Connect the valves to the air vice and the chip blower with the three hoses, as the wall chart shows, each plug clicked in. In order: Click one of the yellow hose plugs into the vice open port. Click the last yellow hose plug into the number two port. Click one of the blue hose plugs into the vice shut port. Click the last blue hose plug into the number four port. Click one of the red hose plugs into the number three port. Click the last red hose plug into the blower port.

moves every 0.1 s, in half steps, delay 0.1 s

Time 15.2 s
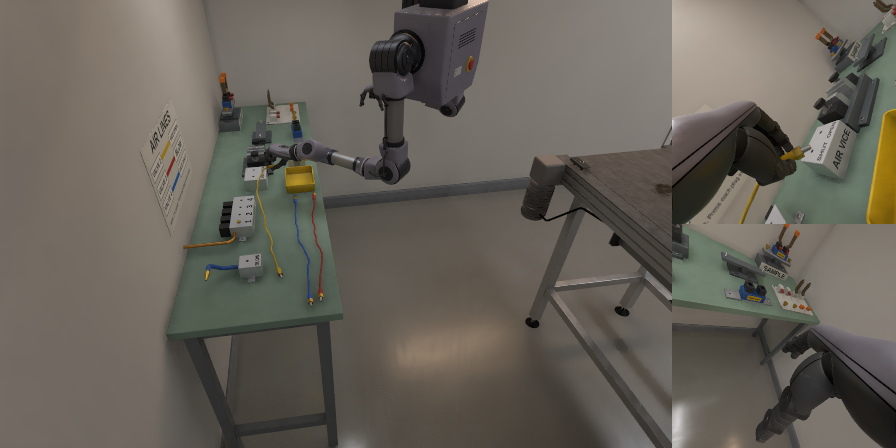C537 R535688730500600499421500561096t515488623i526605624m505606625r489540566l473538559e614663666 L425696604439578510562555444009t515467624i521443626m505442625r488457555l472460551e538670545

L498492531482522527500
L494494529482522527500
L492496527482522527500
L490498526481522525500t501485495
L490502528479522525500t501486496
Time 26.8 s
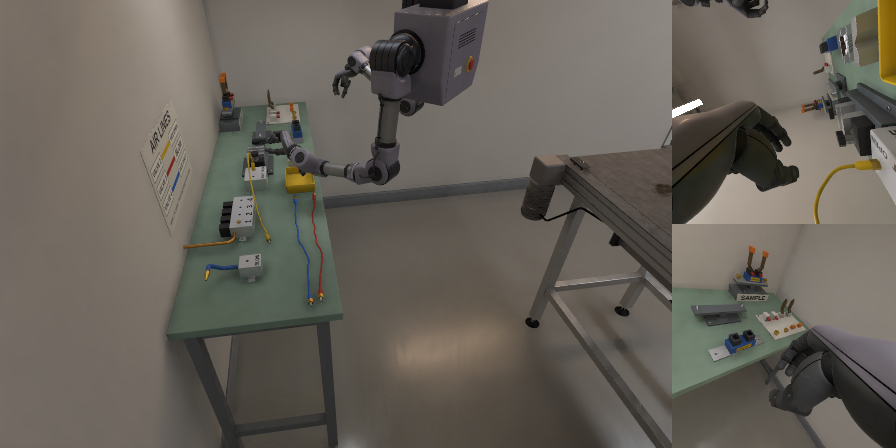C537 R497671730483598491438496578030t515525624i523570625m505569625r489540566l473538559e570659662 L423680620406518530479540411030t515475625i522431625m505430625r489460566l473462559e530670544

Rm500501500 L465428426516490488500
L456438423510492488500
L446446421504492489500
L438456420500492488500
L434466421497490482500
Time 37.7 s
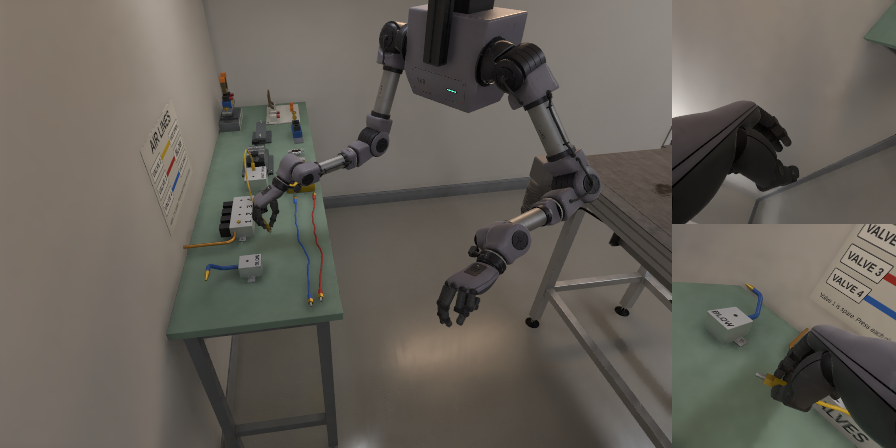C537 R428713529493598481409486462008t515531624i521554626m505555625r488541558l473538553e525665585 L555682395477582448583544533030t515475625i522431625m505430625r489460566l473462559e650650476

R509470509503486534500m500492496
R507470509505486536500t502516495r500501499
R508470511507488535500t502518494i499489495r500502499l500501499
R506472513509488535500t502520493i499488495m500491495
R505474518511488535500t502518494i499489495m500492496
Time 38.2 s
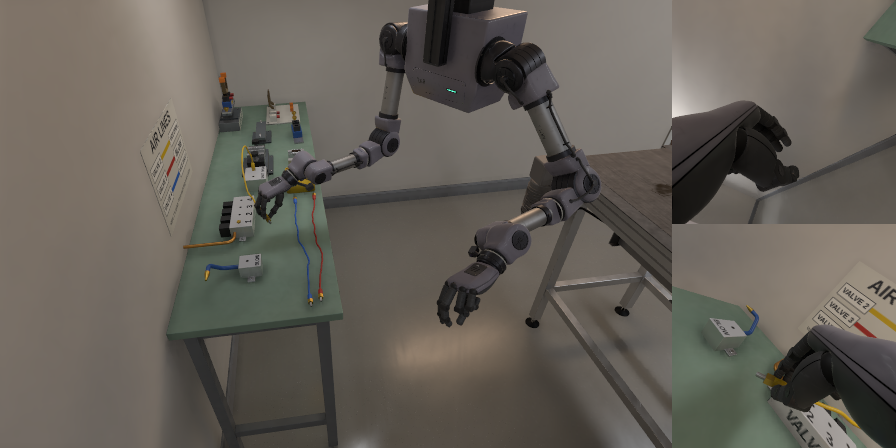C537 R429704531462591482424459449008t515531624i521554625m505555625r488543556l472540551e535668590 L555682395477582448583544533030t515475625i522431625m505430625r489460566l473462559e650650476

R503478520513488532500t502520494m500491496
R501478520515488532500t502518495i499489496m500492497
R499480520515488532500t502516496i499491497m500493497
R499486522517488532500t502516495i499490496
R498488525519488532500t502517495m500492496
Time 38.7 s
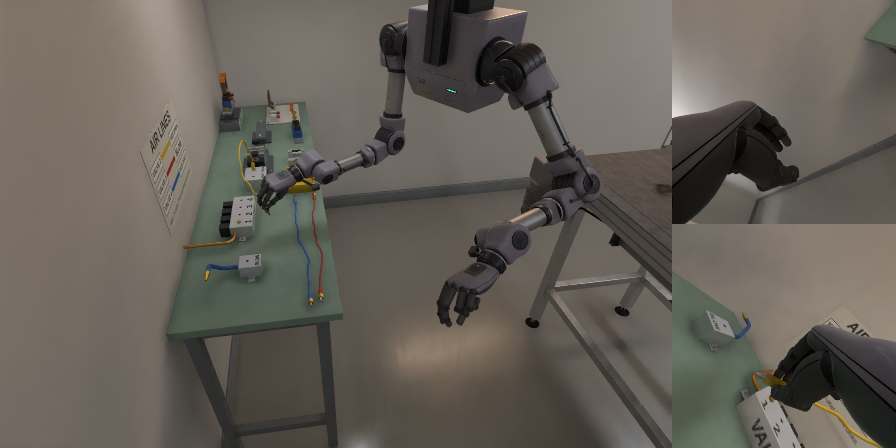C537 R428698536441579487443447437008t515531625i521554626m505555625r488543555l472540551e541669595 L555682395477582448583544533030t515475625i522431625m505430625r489460566l473462559e650650476

R496490525520488529500
R491492524522488527500t502516495m500493496
R489496524524486527500
R487498524524486527500
R485500522522486527500e483498533
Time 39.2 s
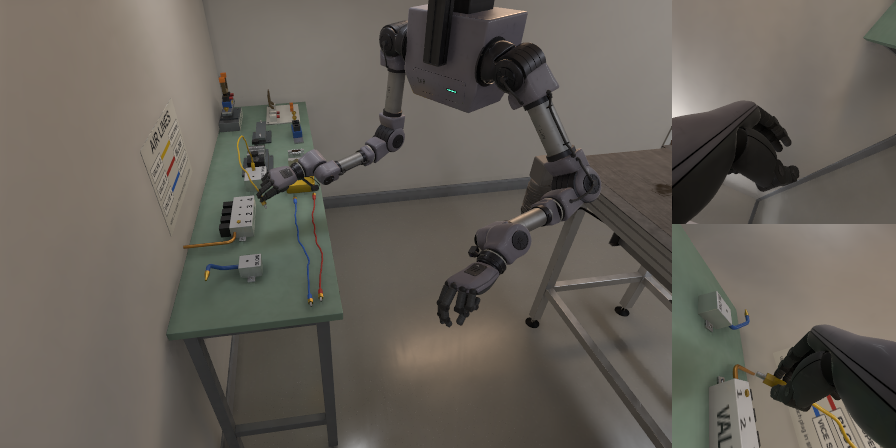C537 R426695543421561493468449420008t515530625i521553625m505554625r488543555l472540551e542670603 L555682395477582448583544533030t515475625i522431625m505430625r489460566l473462559e650650476

R484502518524486525500
R482506517526484525500t502517495
R480506515524484525500
R478508513524484523500
R475508512526484523500
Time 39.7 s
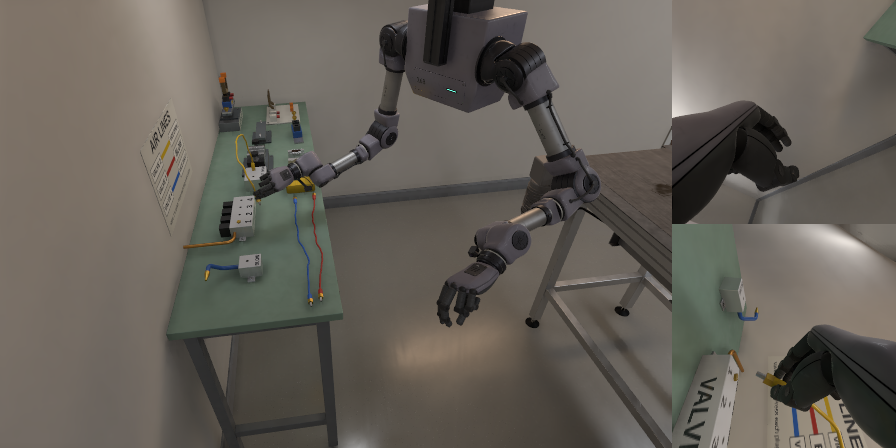C537 R421695548410542493490463408008t515530625i521554625m505554625r488543555l472540551e536669610 L555682395477582448583544533030t515475625i522431625m505430625r489460566l473462559e650650476

R473510510526484523500t501516495
R471512508526482523500
R470512504526482523500
R468512503521484519500
R465510499516486516500
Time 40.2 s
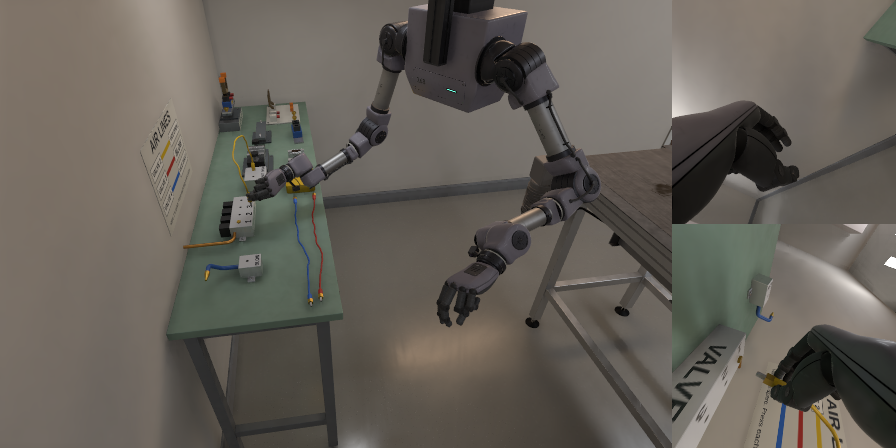C537 R413697550404525486510485402008t515530625i521553625m505554625r488543555l472540551e527668613 L555682395477582448583544533030t515475625i522431625m505430625r489460566l473462559e650650476

R463510495512490510500
R463510493507496505500
R469508494504498501500
R477504497
R486502498500500500500
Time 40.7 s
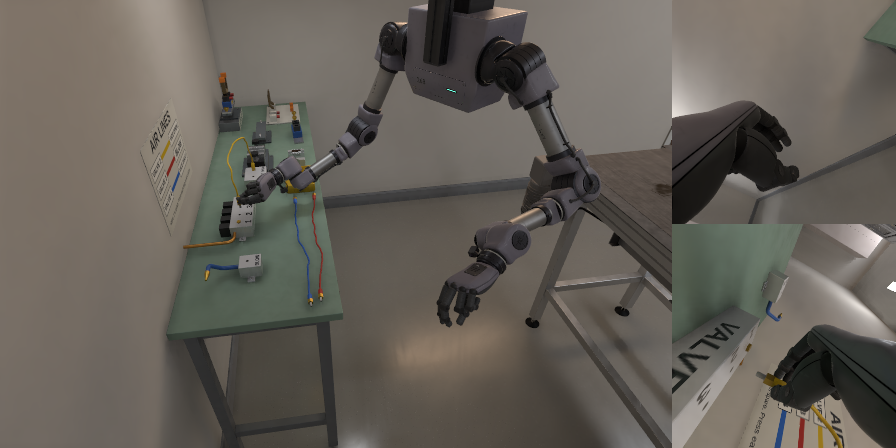C537 R405699548404519482517494402008t515530625i521553625m505554625r488543555l472540551e517665609 L555682395477582448583544533030t515475625i522431625m505430625r489460566l473462559e650650476

hold
hold
hold
hold
R500508502502500500500
R498514502504500501500
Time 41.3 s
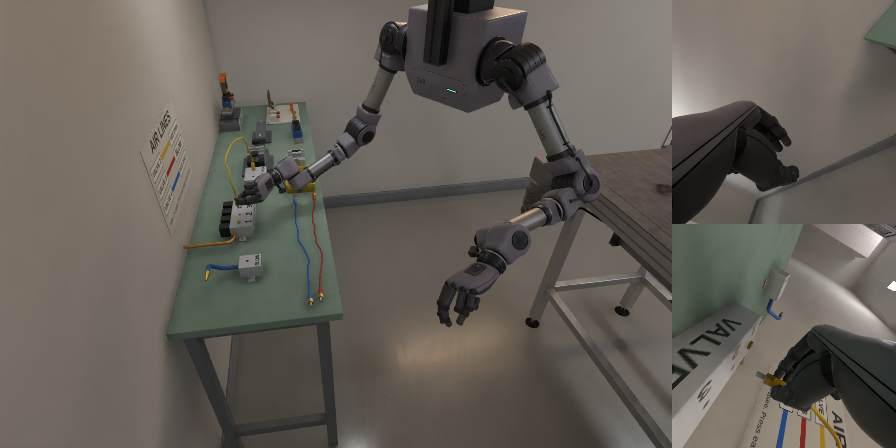C537 R403699548403519482517494402008t515530625i521553625m505554625r488543555l472540551e515664607 L555682395477582448583544533030t515475625i522431625m505430625r489460566l473462559e650650476

R496522503
R496526503504500501500
R498526502504500501500
R500520500m500494497
R500518500
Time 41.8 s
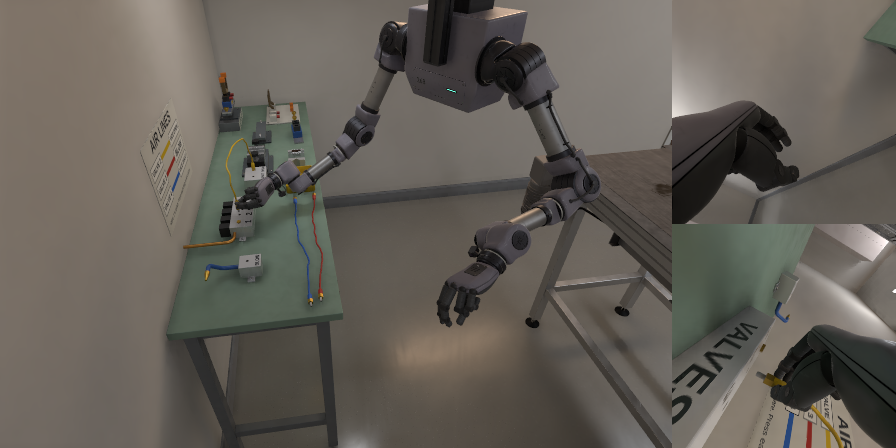C537 R402704549403518482517497402008t515530625i521553625m505554625r488543555l472540551e513664605 L555682395477582448583544533030t515475625i522431625m505430625r489460566l473462559e650650476

R500514500
R500510500
R500508500
R500506500
R500506500
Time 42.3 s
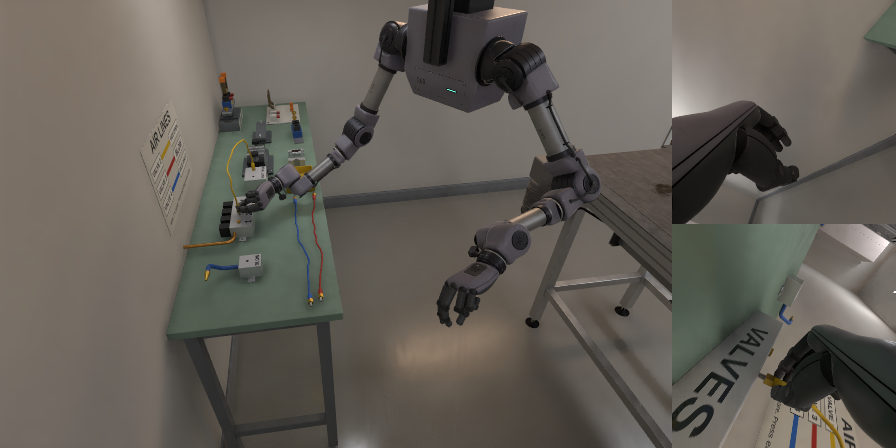C537 R402708549403518482517497402009t515530625i521553625m505555625r488543555l472540551e512663603 L555682395477582448583544533030t515475625i522431625m505430625r489460566l473462559e650650476

hold
Rt503519494i499489496m500492496
Rt504521493i499488495m500491496
Rt504523492i499487495m500490495
hold
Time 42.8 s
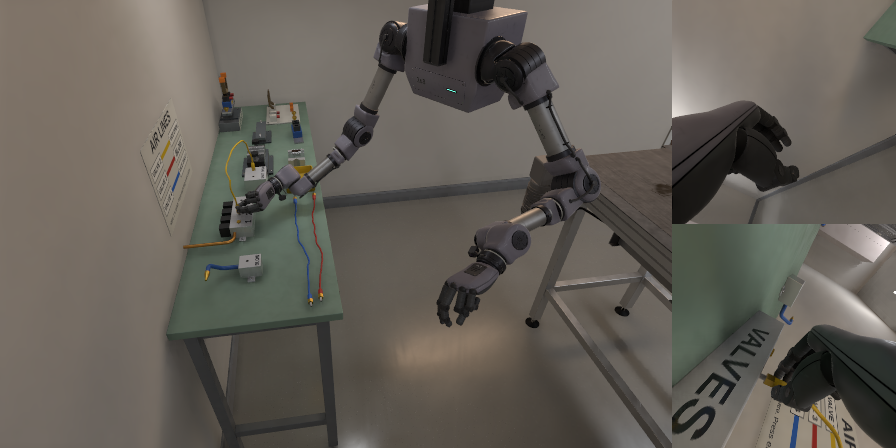C537 R402709549403518482517498402008t514531625i521553626m505555625r488543555l472540551e512663603 L555682395477582448583544533030t515475625i522431625m505430625r489460566l473462559e650650476

R502506502
R502510502
R502514502502500498500
R503516504
hold
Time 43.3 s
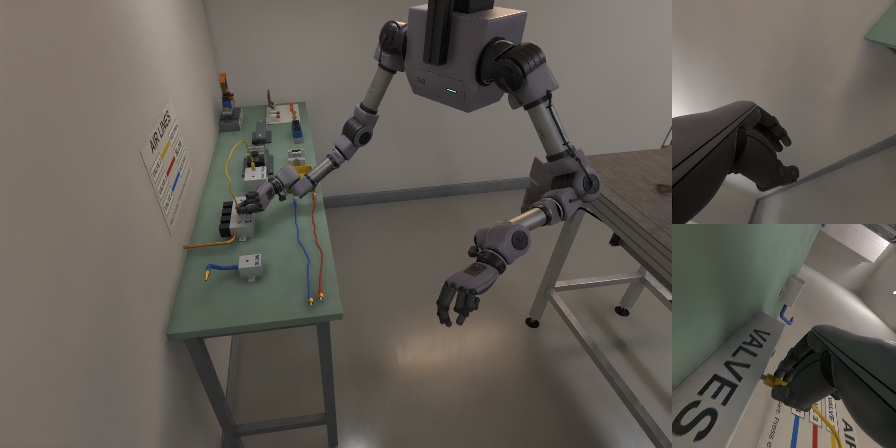C537 R402709549403518482517498402008t514531624i521553626m505555625r488543555l472540551e512663602 L555682395477582448583544533030t515475625i522431625m505430625r489460566l473462559e650650476

R505510503
hold
hold
hold
R503510504t507534485i498481490m500484491r500499501l500500501
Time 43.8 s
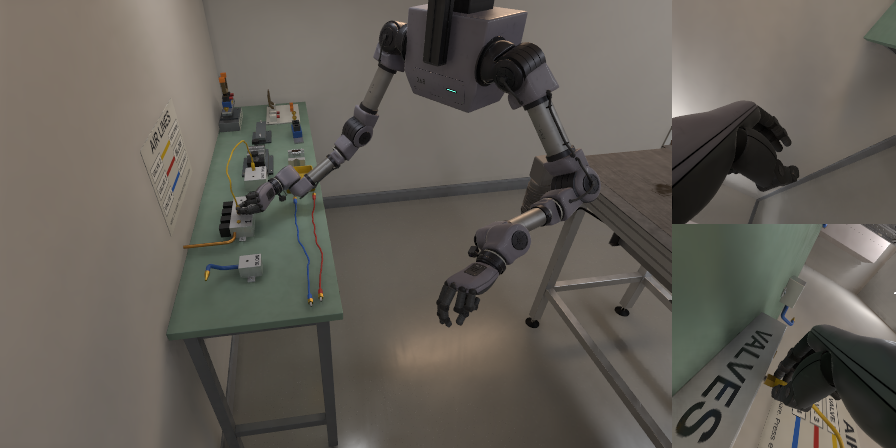C537 R402710549403518482518498402008t514531624i521553626m505555625r488543555l472540551e512663602 L554682395477582448583544533030t515475625i522431625m505430625r489460566l473462559e650650476

R503510506t509547473i498474485m500478486
R503514510t509547472i498473485m500477485
R506520511501502496500t509548472i498472485m500476485
R508526511l500500499
R512530512503502495500i498471484
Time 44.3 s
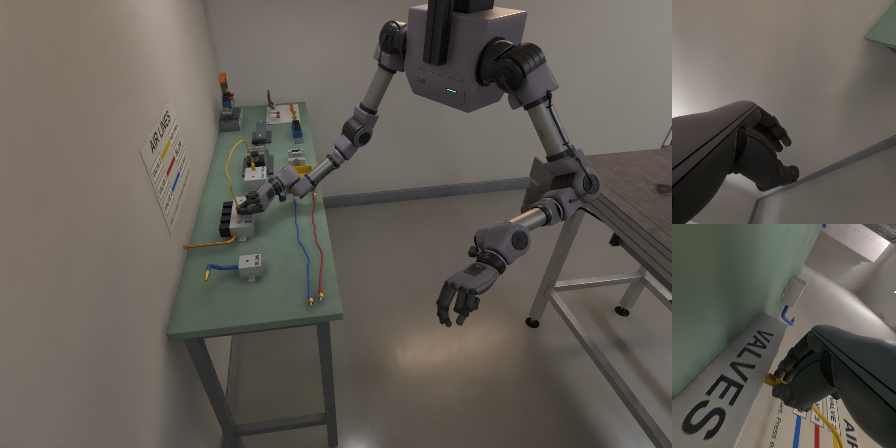C537 R402710549403519483517498402006t514533624i521553626m505555625r488542556l472540552e512663602 L554682394477582448583544533030t515475625i522431625m505430625r489460566l473462559e650650476

R512530512t508547471i498472485
R512532514503502493500
R506524513
R501518510t510543474i498473485m500477485r500501499
R489498506502500500500t508526484i499482490m500482488
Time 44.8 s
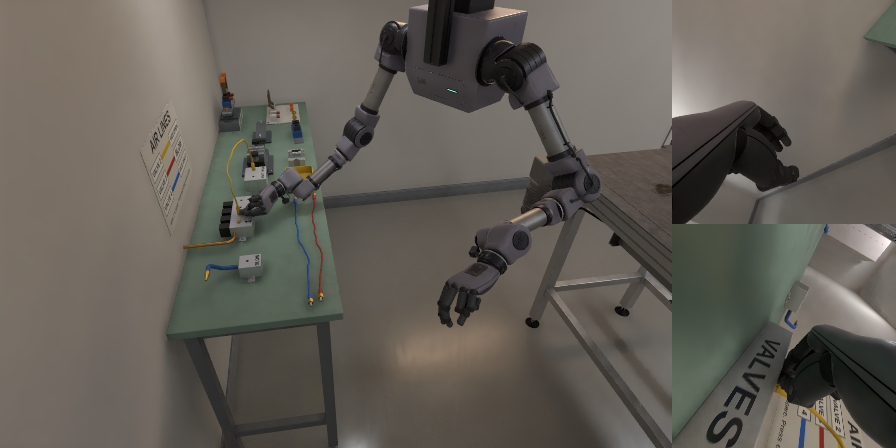C537 R404714550404520483517498401000t512547619i520547624m505552624r488542556l472540551e512663602 L555682394477582448583544534030t515475625i522431625m505430625r489460566l473462559e650650476

R484490502500500502500t508522488i499485492m500484490r500500501l500500501
R482482499499500504500t507518491i499488494m500486492
R479476497t506514494i499490495m500489494r500499502l500499501
R479478497t505510496i499493496m500491495l500499502
R482484499501500504500t505505499i500496498m500494497r500499502
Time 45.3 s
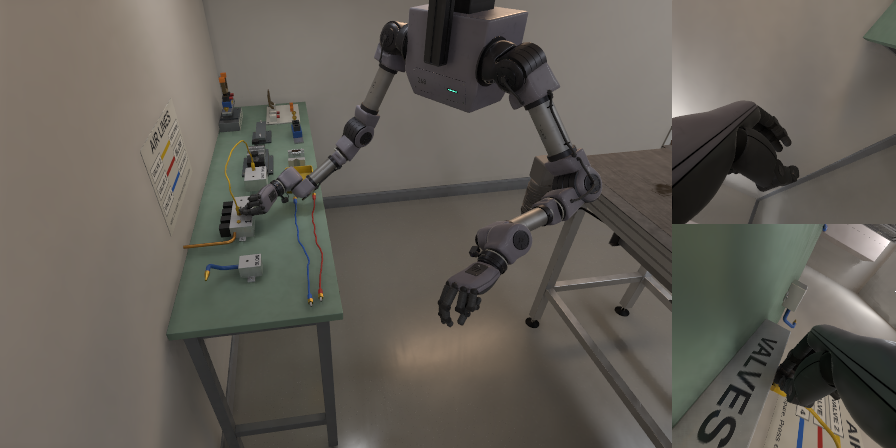C537 R404712549404520483517497402000t512546620i520546623m505551624r488542557l472540552e512663602 L555682395477582448583544533030t515475625i522431625m505430625r489460566l473462559e650650476

Rt504500501i500498499m500496498r500499502l500499502
Rr500499503l500499502
R482488499t503502501i500496499m500494498
R484490498t503502500i500494498m500494497l500500501
R494494499t503499501i500498499m500498498r500500502l500500502
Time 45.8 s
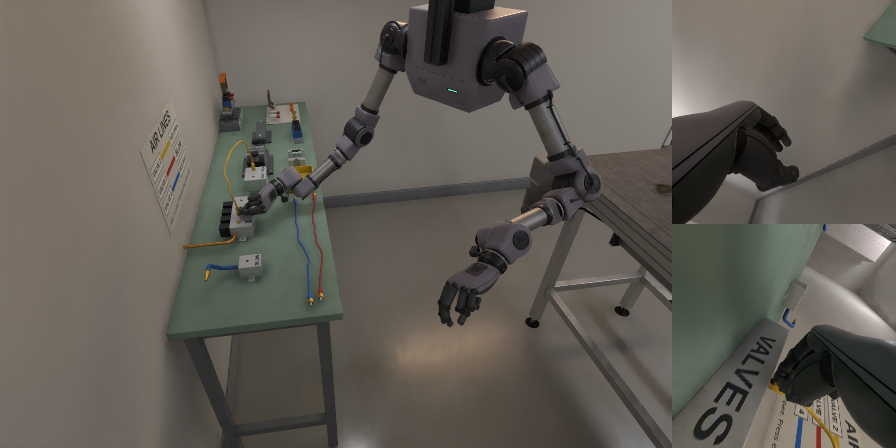C537 R404712550403519483517498402000t513546620i521550625m505552625r488541561l473538555e512663602 L555682395477582448583544533030t515475625i522431625m505430625r489460566l473462559e650650476

R506500501500500500500t502491503i501507500m500506499r500499503l500499503
R508502501t502485504i501516502m500512501r500499505l500499504
R506502501t502485504i501513501m500511501
hold
hold
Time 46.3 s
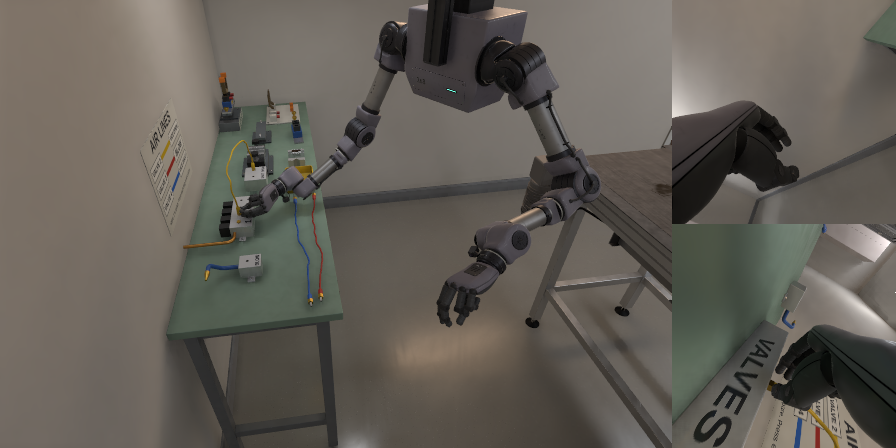C537 R405712549403519483517498402015t515533624i522563626m505562625r489540566l473537559e514664603 L555682395477582448583544533030t515475625i522431625m505430625r489460566l473462559e650650476

Rt500499500
hold
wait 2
R499484504498500500500
R497468508496500501500
R485472506496500503500
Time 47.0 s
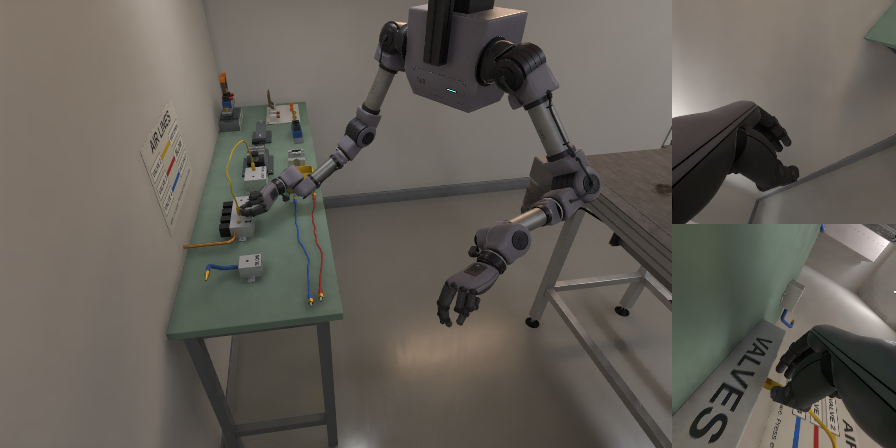C537 R405711550403519483517497402020t515530625i522564626m505565625r489540566l473537559e515664604 L555682395477582448583544533030t515475625i522431625m505430625r489460566l473462559e650650476

R471488498
R475496494
hold
hold
hold
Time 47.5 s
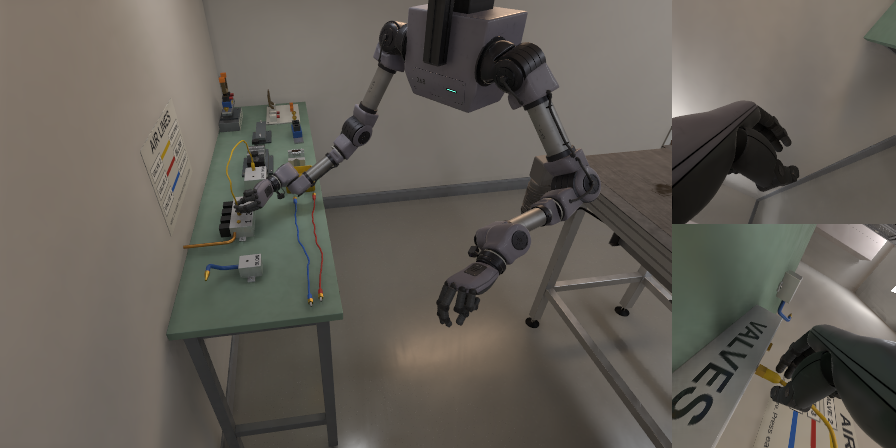C537 R401707550403518482517496402020t515530625i522564626m505565625r489540566l473537559e511663604 L555682395477582448583544533030t515475625i522431625m505430625r489460566l473462559e650650476

L499506506504496501500
Rt500496500i500504500m500504500 L498514514510492501500
Rt500495500i500505500m500505500 L496526525516486502500
R502500500 L493532533523482505500
R508500501 L492536542527478506500
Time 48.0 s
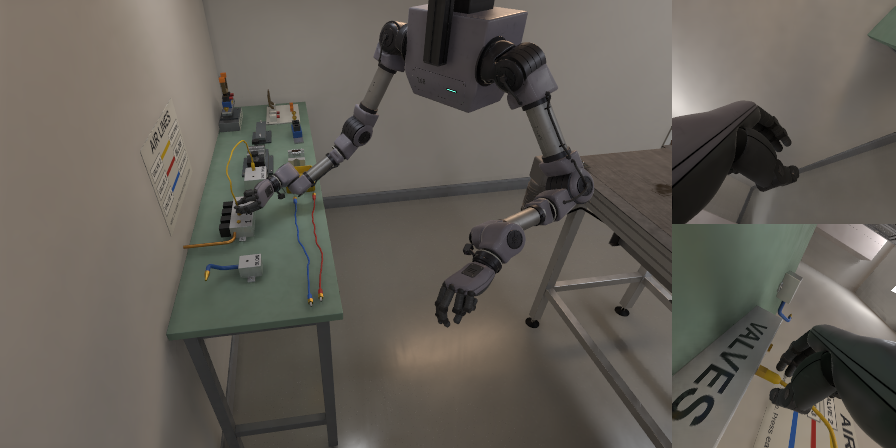C537 R401707550403518482517496402027t515526625i522568626m505569625r489540566l473537559e511663604 L554686398479586454580542544030t515475625i522431625m505430625r489460566l473462559e648653479

R519498503t500499500 L493538548529476504500
R535494507 L491538552531474504500
R550490509498500498500 L487534552531474506500
R560484507495502497500 L487530552529476506500
R563480503491506493500 L488528554529476504500
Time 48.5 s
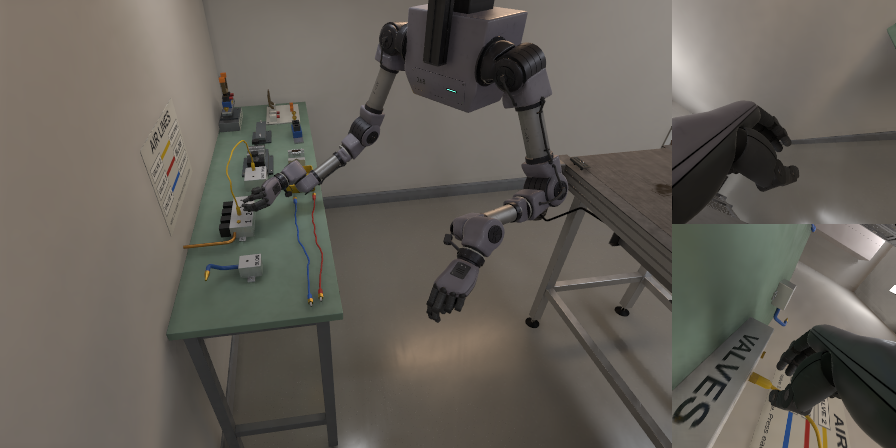C537 R409706552403519482517495402030t515525625i522569626m505569626r489540566l473537559e519666609 L551696412482595474565531570030t515475625i522431625m505430625r489460566l473462559e640662491

R561476501482510486500 L486526559531476504500
R550474499477514481500 L484524559531476504500
R534468499475516481500 L484520557529478502500
R522460501473518480500 L483516553527480502500
R515452506472520478500 L488512542521484503500
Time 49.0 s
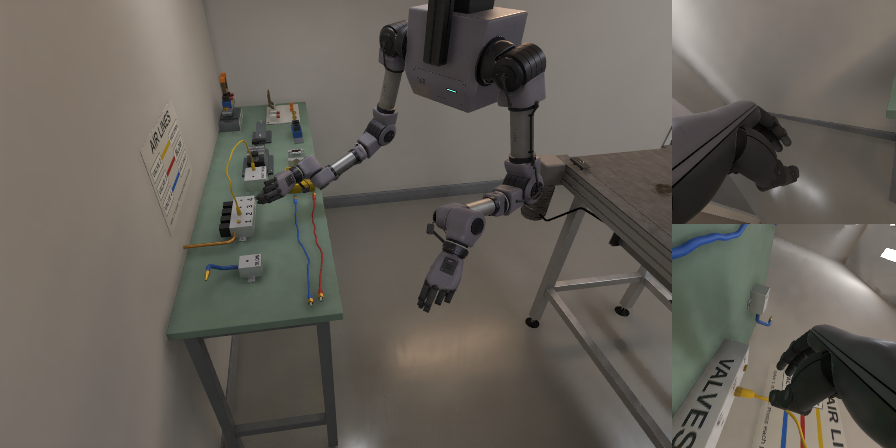C537 R422699552405530489504476403030t515525625i522569626m505570626r489540566l473537559e535669615 L548702428482598497547512588030t515475625i522431625m505430625r489460566l473462559e630667504

R509450507473520480500 L492508527514490500500
R507448507473518480500 L498502512506494499500
R505444507473518480500 L499500504502498500500
R505446509472516478500
R509450505472514478500
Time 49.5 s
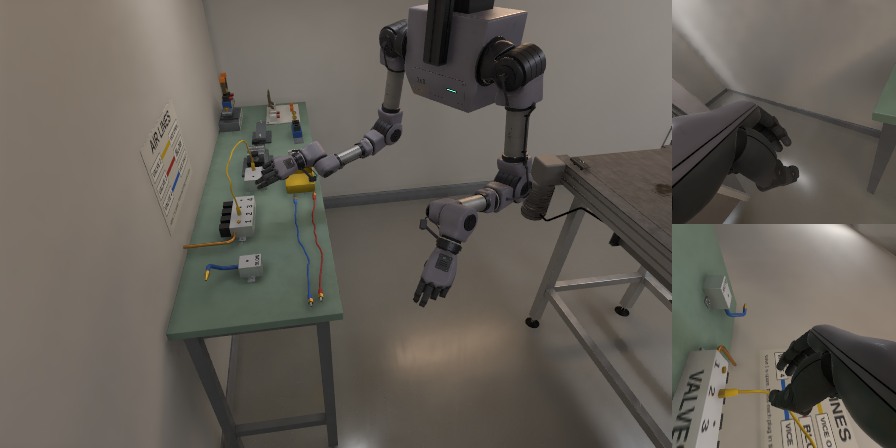C537 R425686555412547495481455413030t515525625i522569626m505570626r489540566l473537559e541669616 L546704434481598504541504591030t515475625i522431625m505430625r489460566l473462559e625669509

R512448502472512478500
R514450502472512478500
R519458505474512477500
R523464505475512479500
R519476503480510485500
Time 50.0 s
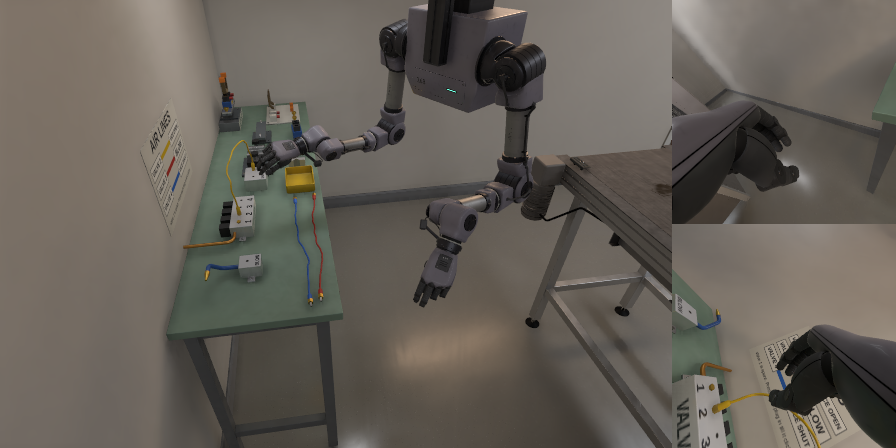C537 R430675556423563490461441430030t515525625i522569626m505570626r489540566l473537559e544669617 L546704434481598504541504591030t515475625i522431625m505430625r489460566l473462559e625669509

R512484502486508490500
R506492501493504495500
R504498501
hold
R500500500500500500500
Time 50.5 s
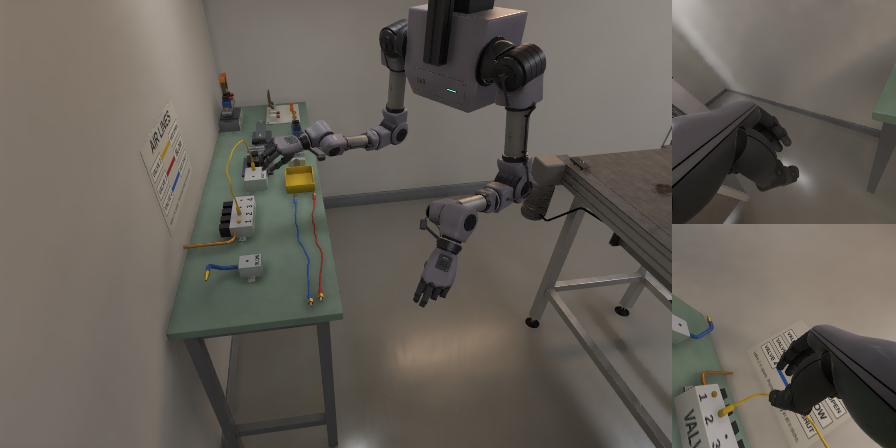C537 R432672556427568488453438437030t515525625i522569626m505570626r489540566l473537559e547669616 L546704433481598504541504591030t515475625i522431625m505430625r489460566l473462559e625669509

hold
B500498496
B500494487
B500489476
B500484466
B499479457
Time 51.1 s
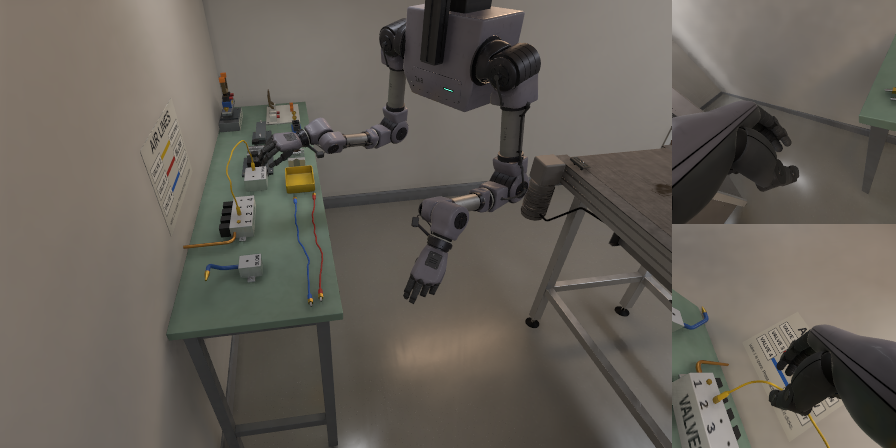C537 R430672566427568491450438439030t515525625i522569626m505570626r489540566l473537559e548669619 L538704438481598505545504589030t515475625i522431625m505430625r489460566l473462559e621669510

B499475447
B498471439
B498468432
B497466426
B497464421
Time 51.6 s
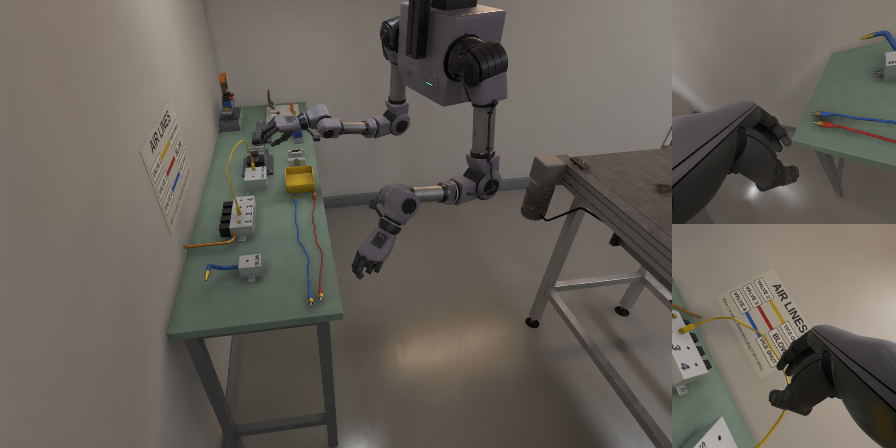C537 R427672611427568506439438451030t515525625i522569626m505570626r489540566l473537559e552669638 L505704464483598509563504578030t515475625i522431625m505430625r489460566l473462559e603669515

L500500500 B497462419
B497461417
B497461417
B497462418
B498464422
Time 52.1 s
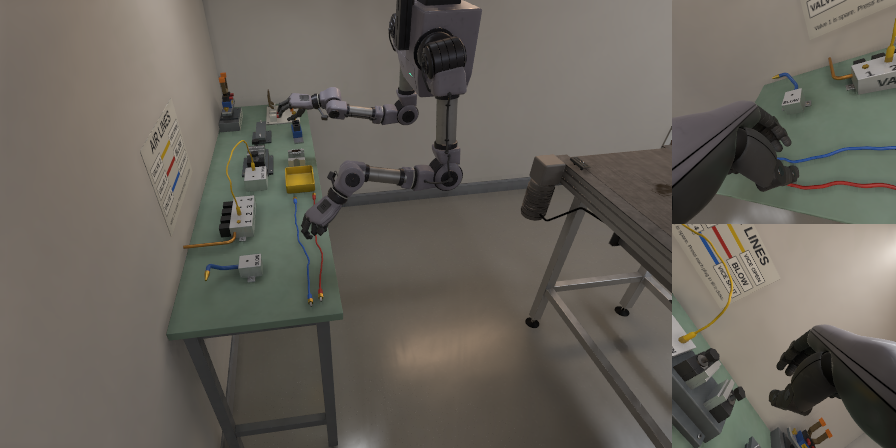C537 R438672674432568528427438471030t515525625i522569626m505570626r489540566l473537559e566669662 L469704510486598513583504556030t515475625i522431625m505430625r489460566l473462559e578669530

B498466427
B498469434
B498472440
B499476448
B499480456
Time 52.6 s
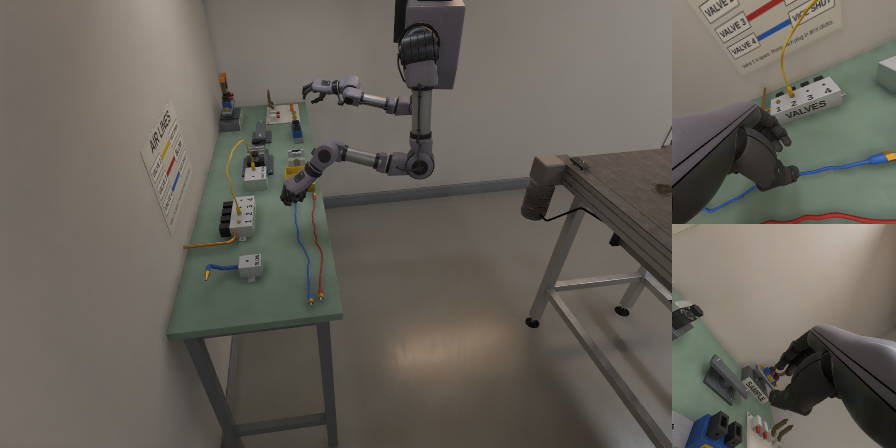C537 R460672719440568543422438489030t515525625i522569626m505570626r489540566l473537559e583669680 L452704552490598516593504535030t515475625i522431625m505430625r489460566l473462559e561669549

B500485467
B500489477
B500494489
hold
hold
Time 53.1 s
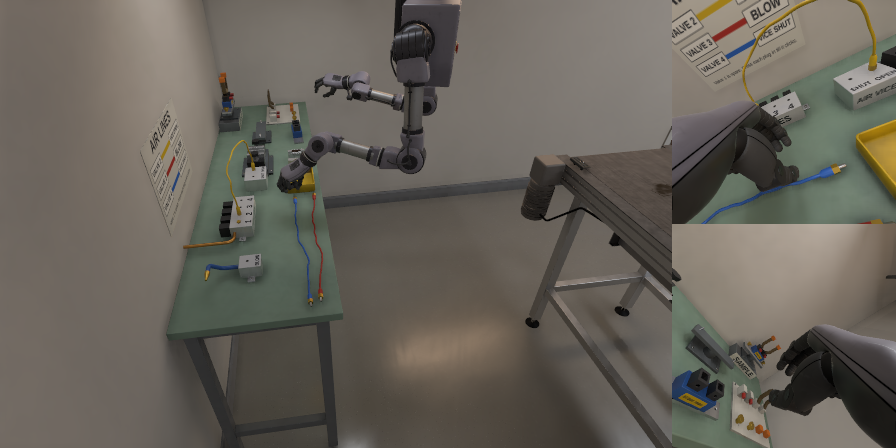C537 R473672738445567549422438497030t515525625i522569626m505570626r489540566l473537559e592669685 L448704573491598517597504525030t515475625i522431625m505430625r489460566l473462559e556669558

hold
hold
hold
hold
L499512510500502500500
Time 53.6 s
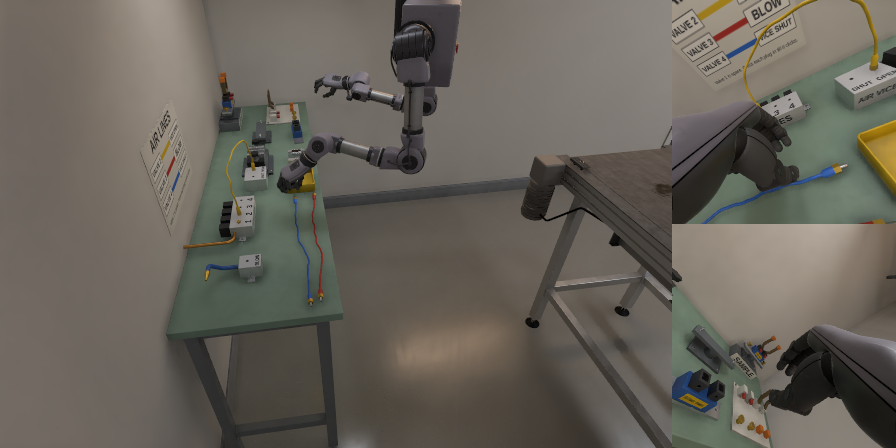C537 R473672738445568549422438497030t515525625i522569626m505570626r489540566l473537559e592669685 L448704572491598517597504525030t515475625i522431625m505430625r489460566l473462559e556669558

L501528522500506500500
L501548536500508500500
L500560544500510500500
L500564542500510500500
L501562534500508502500
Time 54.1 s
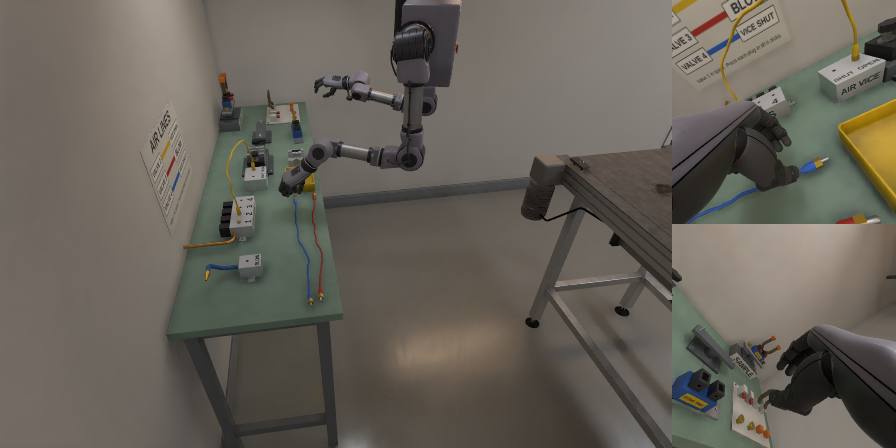C537 R473672738445567549422438497030t515525625i522569626m505570626r489540566l473537559e592669685 L448714580493598518598504518030t515475625i522431625m505430625r489460566l473462559e556669565

L501552518
L501542506
L500528500
L500516498
L500508500
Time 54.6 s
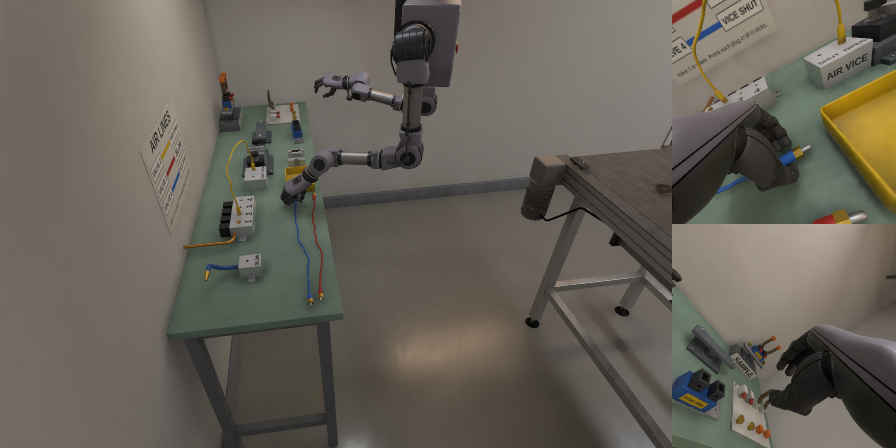C537 R473672738445568549422438497030t515525625i522569626m505570626r489540566l473537559e592669685 L448725584492598518599505516030t515476625i522431625m505430625r489460566l473462559e556670570

hold
hold
L502506500t500495500i500504500m500503500
L502504500t500494500i500505500m500505500
Li499505500
Lt500493499i499505500m500505500
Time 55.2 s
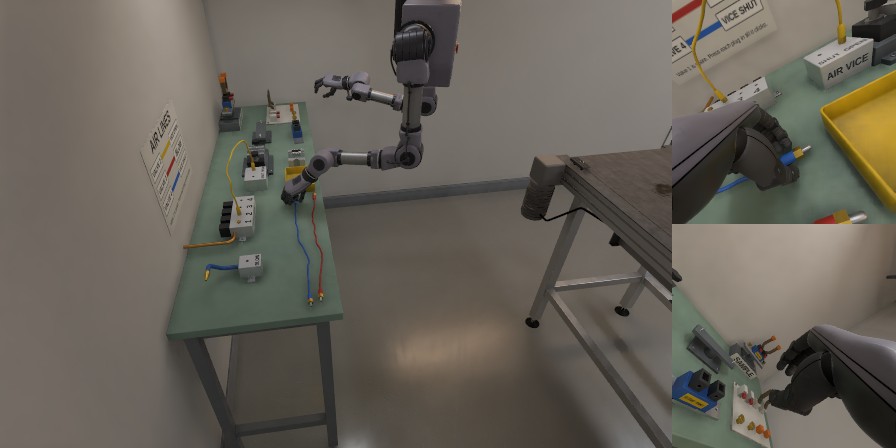C537 R473672738445568549422438497030t515525625i522569626m505570626r489540566l473537559e592669685 L448725584493598518599504516027t515475625i522434625m505433625r489460566l473462559e556670569

Lt500493499i499505500m500505500
Lt500493499i499506500m500505500
Li499506500m500505500
L504506499t500496500i499506500m500505500
Lt500501500i500501499m500505500
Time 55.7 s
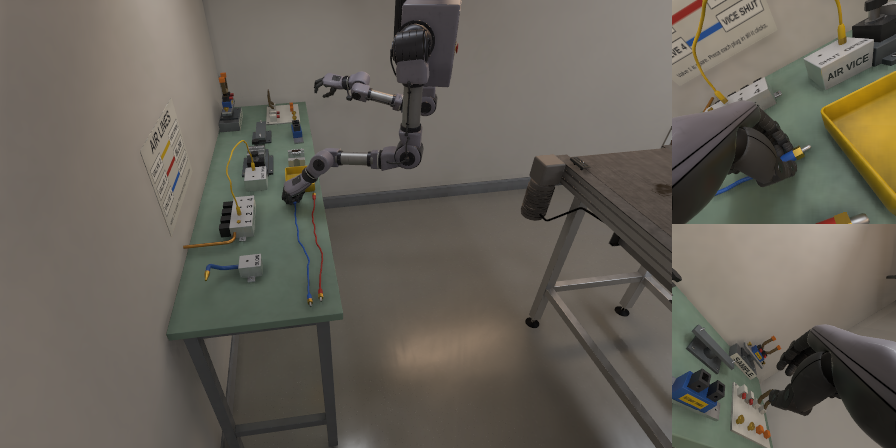C537 R473672738445568549422438497030t515525625i522569626m505570626r489540566l473537559e592669685 L447725584492598518599505516012t515468624i521441626m505440625r489460566l473462559e556670569

Lm500505500
Lt500494498i500506498m500501499
Lt501484496i499510498m500503498r500500497l500500498
Lt502477492i499513496m500507496
Lt502478492i499514495m500509496r500500497l500500497
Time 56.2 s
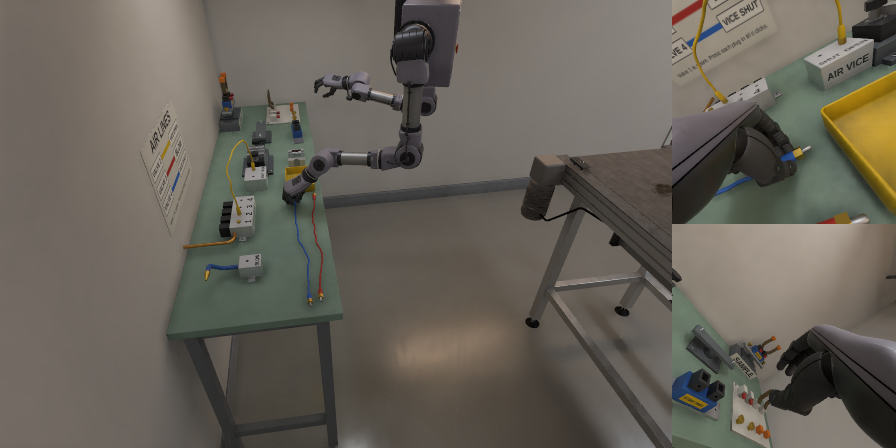C537 R473672738445567549422438497030t515525625i522569626m505570626r489540566l473537559e592669685 L447725584492598518599506516009t515467624i521443626m505442625r489460565l473462558e556670569

Lr500500497
Li499515494l500500498
Lt503480493r500500497l500500498
L504504499r500500497l500500498
L504498499
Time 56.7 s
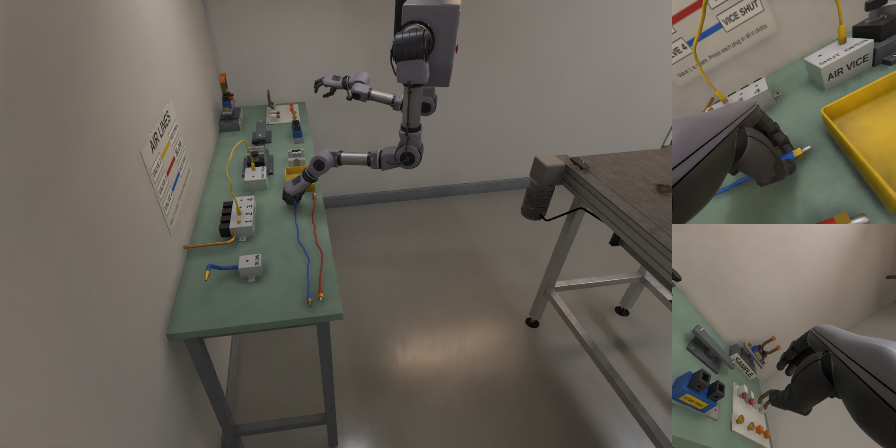C537 R473672738445567549422438497030t515525625i522569626m505570626r489540566l473537559e592669685 L447725584492598518599505516008t515466624i521443626m505443625r489460560l473462555e556670569

L504488499r500499497l500499498
L502470500t503480493l500499498
L500454500498502502500t502486496i499512496m500506498l500499498
L500446502495504509500r500499499
L503448506492506517500l500499499
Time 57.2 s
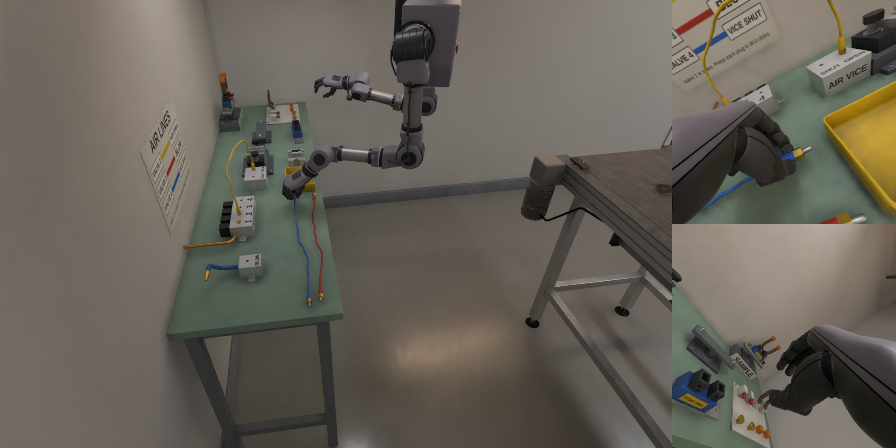C537 R473672738445568549422438497030t515525625i522569626m505570626r489540566l473537559e592669685 L448718583491598517599507515009t515467624i521444626m505443625r488459557l473461552e557670569

L501450510487510524500t503484495i499511496m500505497r500498499
L502452512484512531500
L496458517482512531500
L493462519480514531500t503482494i499511495
L487462524478514531500i499512495m500505498
